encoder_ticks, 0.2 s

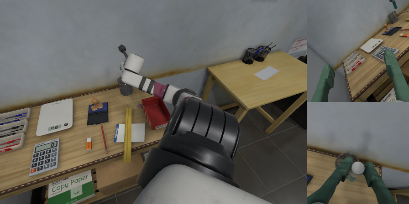R joints 9 52 88 11 -61 -126, 487 -615 213, 57 -56 -60, -70 -71 0, 23. L joints 30 29 70 108 -66 83, 581 173 208, 45 -89 -7, -85 -40 -35, 100. Torso joints 784. Camera 84 -72 671, 29 -61 -74, -90 -43 0
2146,2639,3050,2178,1353,613,23,2384,2373,2847,3276,1302,2994,100,784

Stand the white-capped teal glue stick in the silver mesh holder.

2259,2592,2875,2174,1431,518,14,2383,2373,2848,3278,1301,2994,100,784
